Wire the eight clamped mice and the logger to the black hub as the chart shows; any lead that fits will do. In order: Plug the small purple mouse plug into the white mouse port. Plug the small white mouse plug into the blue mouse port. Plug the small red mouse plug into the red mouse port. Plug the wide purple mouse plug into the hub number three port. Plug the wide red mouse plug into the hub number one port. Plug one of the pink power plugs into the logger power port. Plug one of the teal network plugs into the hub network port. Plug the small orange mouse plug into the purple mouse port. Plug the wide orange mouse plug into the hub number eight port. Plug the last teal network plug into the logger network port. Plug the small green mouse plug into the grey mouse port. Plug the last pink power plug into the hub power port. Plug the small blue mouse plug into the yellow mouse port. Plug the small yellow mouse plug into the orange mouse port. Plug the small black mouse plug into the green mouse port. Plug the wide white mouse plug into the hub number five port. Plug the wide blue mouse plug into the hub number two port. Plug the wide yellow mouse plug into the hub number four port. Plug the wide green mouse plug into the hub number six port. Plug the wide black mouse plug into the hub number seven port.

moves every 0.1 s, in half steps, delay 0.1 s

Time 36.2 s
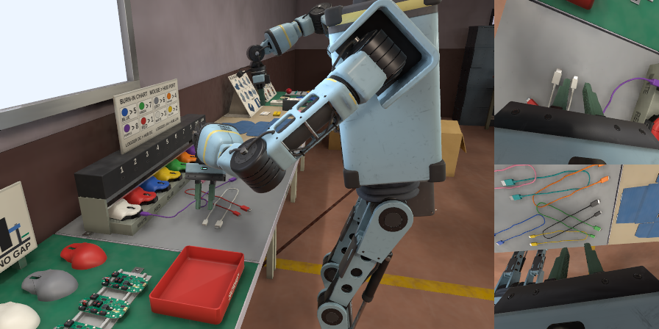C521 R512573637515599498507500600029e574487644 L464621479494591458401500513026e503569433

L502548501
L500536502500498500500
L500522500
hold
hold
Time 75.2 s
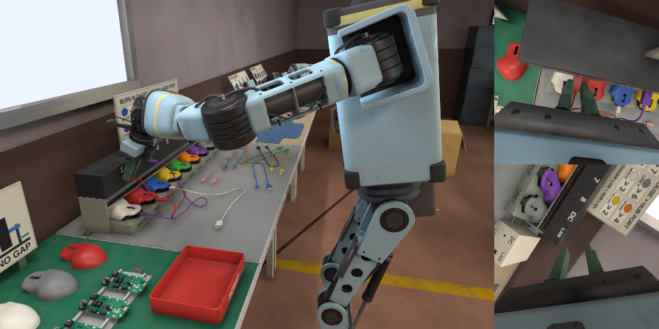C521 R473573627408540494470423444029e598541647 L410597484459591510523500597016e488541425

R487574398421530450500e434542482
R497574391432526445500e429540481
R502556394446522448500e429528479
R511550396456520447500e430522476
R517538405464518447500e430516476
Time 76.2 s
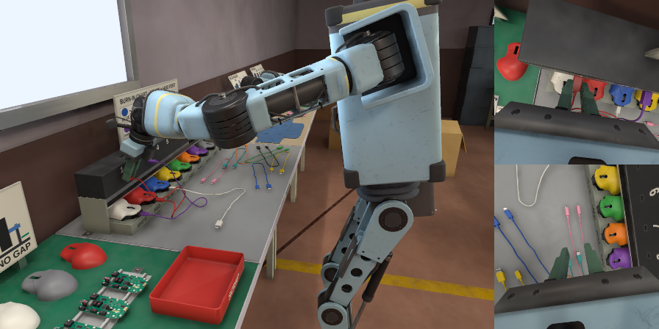C521 R480596579465590474407471523029e563552635 L410597484459591510523500597016e488541425

R529500458502508467500e453494479
R526500465503506470500e460496479
R522496472504504476500e465494482
R517494479503504481500e471492485
R516496483504502483500e478494487
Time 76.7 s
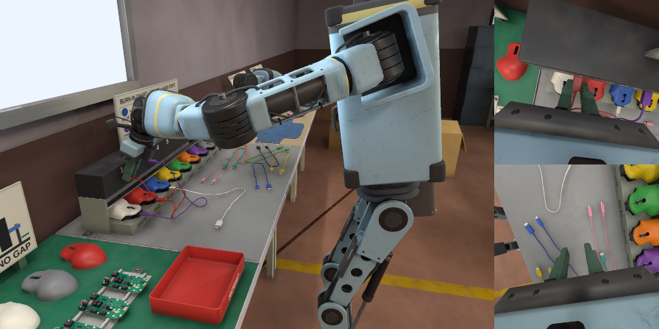C521 R487595570487597477404494528029e552550630 L410597484459591510523500597016e488541425

R512496489503502487500e483494490
R506500492502502493500
R503500497
hold
hold
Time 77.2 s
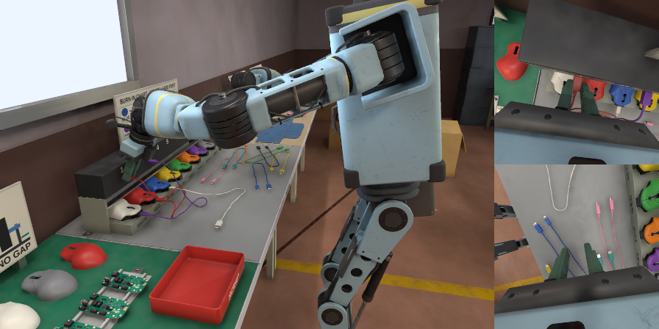C521 R488594568493598479404499530029e550550629 L410597484459591510523500597016e488541425

hold
hold
hold
R498502500
hold
R498500500
R498500500
hold
L500500500500500500500
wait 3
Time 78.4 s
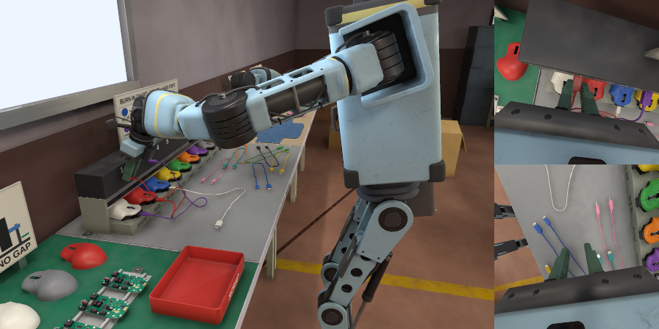C521 R488594568493598479404500530029e550550629 L410597484460591510523500597016e488541425

R500500500500500498494 L498500500500500500512
hold
hold
hold
R500500500 L502500500
R486512493499500502500 L510484498
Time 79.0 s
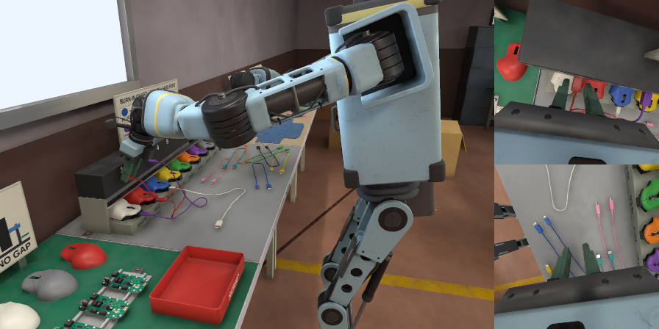C521 R488594568494598479404500530023e550550629 L410597484460591510523500597028e488541425

R465528484493500504500 L518462491
R443548471486500503500 L534450471499502494500
R427560463483500504500 L552452444497504486500
R419570458481500505500 L563462422495506481500
R419572458481500507500 L569472413494508477500
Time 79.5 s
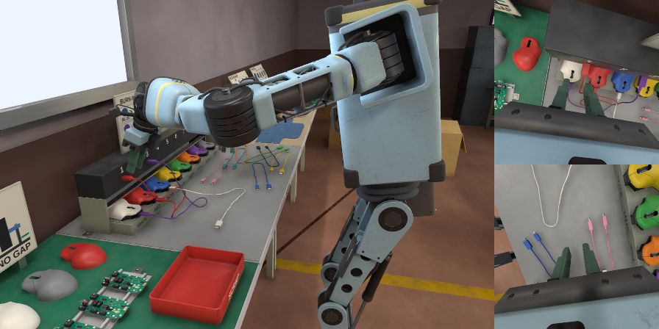C521 R472607561491594467404501529023e543556618 L421586473467594509526500597028e492536412

R441568470485500506500 L570478410494508475500
R467560484491500504500 L568478411493508473500e533472434
R486540495 L568476411491508473500e534470440
L568476411492508475500e537474443
R500502500 L570478410492508475500e540476445
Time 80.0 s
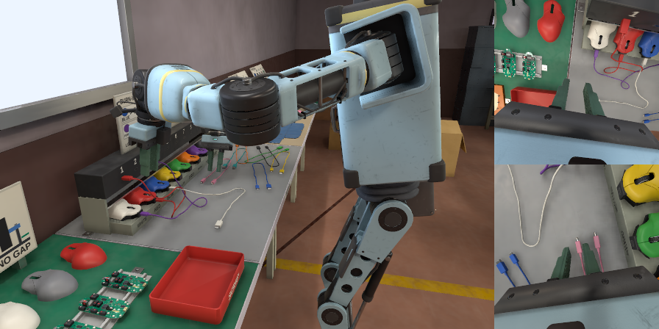C521 R463620556488591460404501529023e540561609 L439580449489599504533500594028e501530394

L568480409491508473500
L568478411489508474500
L565476414490508476500
L556482426493506479500
L544486444494504483500
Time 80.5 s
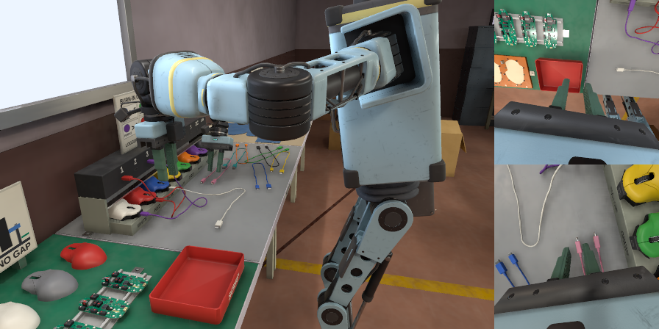C521 R464620556488591460404500529023e540562609 L456574427509599496539500592028e512524382

L527494466
L509498487
hold
L500500500500500498500
hold
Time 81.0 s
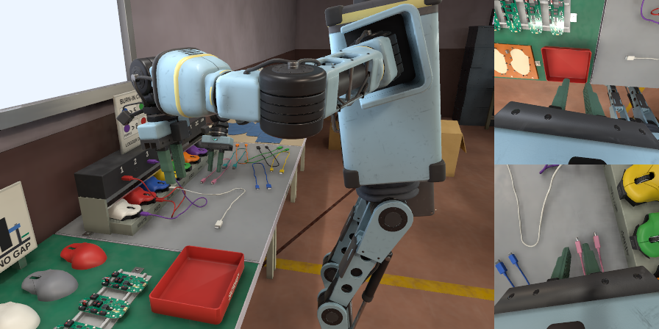C521 R464620556488591460404500529023e540562609 L459573423514599494540500592028e514524380

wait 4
R500498500
hold
hold
hold
R500530500
